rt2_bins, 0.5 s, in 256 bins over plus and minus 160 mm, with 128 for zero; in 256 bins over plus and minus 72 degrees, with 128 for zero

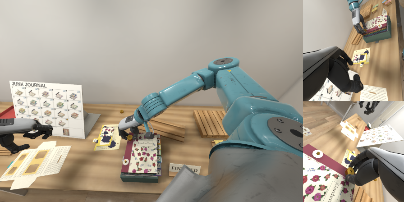R 400 -172 118, 0 0 -100, 80 60 0, 17, tips 15 31 124, 24 64 125, 6 62 124. L 548 101 202, 0 0 -100, -1 100 0, 20, tips 17 -22 106, 17 -71 108, 6 -43 74. Base. Head -43 40. Camera 136 -58 558, 56 -52 -64, -68 -73 0

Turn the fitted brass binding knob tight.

0 127 128 127 128 129 187 192 125 117 131 129 136 129 128 133 129 128 128 128 128 128 128 201 128 128 128 128 128 128 128 128 128 128 128 128 128 128
